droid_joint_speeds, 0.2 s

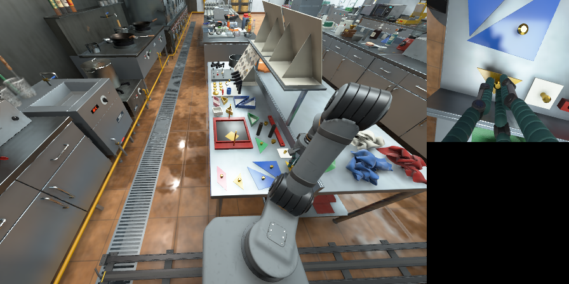R joints 33 6 17 126 -12 44 -20, 410 -267 860, -1 0 -100, 50 86 -1, 15. Torso joints 680. Base. Camera 18 167 1511, 66 -2 -75, -3 -100 0

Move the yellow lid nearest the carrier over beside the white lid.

[-0.02, 0.02, 0.11, 0.06, 0.05, -0.21, 0.06, 0.94, 0.000, 0.000, 0.000, 0.00]
